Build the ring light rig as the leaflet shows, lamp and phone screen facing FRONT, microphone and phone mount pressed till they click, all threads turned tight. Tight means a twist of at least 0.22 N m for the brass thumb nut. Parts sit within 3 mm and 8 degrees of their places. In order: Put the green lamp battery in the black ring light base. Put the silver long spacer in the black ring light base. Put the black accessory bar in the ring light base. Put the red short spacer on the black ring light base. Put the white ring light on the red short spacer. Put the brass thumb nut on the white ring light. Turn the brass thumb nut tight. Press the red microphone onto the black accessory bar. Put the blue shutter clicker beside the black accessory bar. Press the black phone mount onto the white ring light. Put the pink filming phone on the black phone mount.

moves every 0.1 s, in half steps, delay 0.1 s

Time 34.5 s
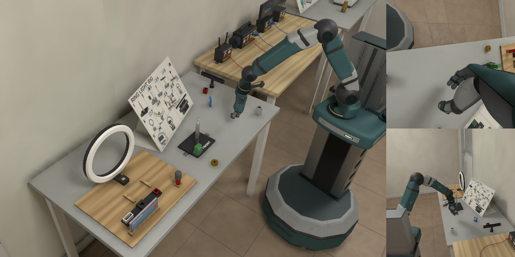C540 R561766602489578561482559421044t515517624i521576626m504576625e638652586

R521504518496488463500
R521504518496488463500
R520504516494488464500
R522504514492490465500
R522504514492490465500
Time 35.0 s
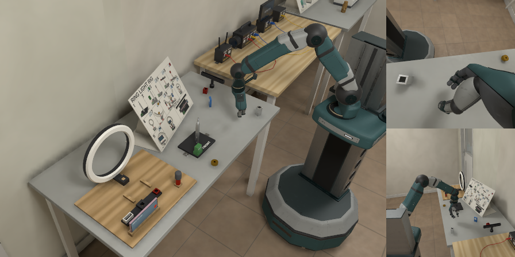C540 R569767607511581558515557419044t515517624i521576626m504576625e628661590

R522504514489488463500
R521504512488488464500
R522504509488490466500
R522504509486490467500
R521504512486492465500
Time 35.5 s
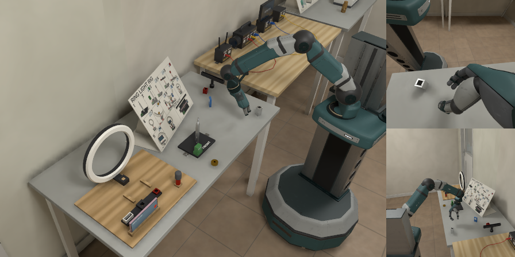C540 R575768610529580553537542417044t515517624i521576626m504576625e620669593

R521504512484492465500
R523504511484492465500
R522504509483492468500
R520506510483494468500
R520506508483494470500
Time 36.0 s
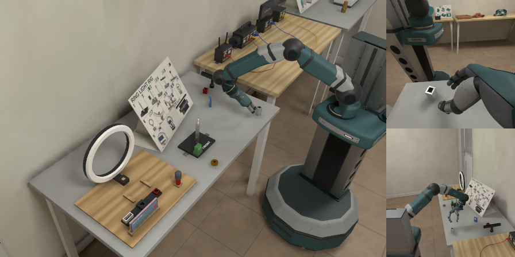C540 R582768613551575543554512417044t515517624i521576626m504576625e611683598

R515504506486496477500
R511502502490498484500
hold
R502502499499500496500
hold
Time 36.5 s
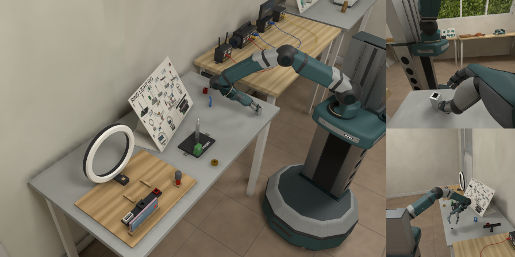C540 R585769615561570538556495418044t515517624i521576626m504576625e609688600

R500500500
hold
hold
R511508507495498504500
R522516514491498510500
R527522518489498510500
